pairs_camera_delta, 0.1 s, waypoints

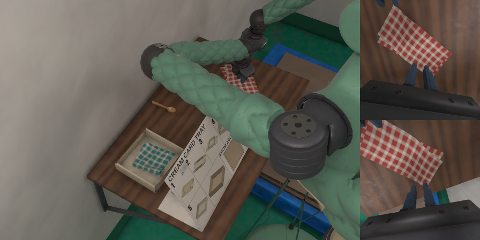R 321 -303 1999, -9 59 80, -79 -54 31, 18. L 271 -183 1908, 8 47 88, 58 70 -43, 18. Base. Camera 1534, -1 -59 -81

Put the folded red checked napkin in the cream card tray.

R: position x=+7 y=+18 z=-13 rotation rx=-1.7 ry=+6.2 rz=+9.8 | L: position x=-6 y=-9 z=+10 rotation rx=-0.3 ry=+6.1 rz=+5.0 | base forward=+0 left=+0 turn_left=-0.1
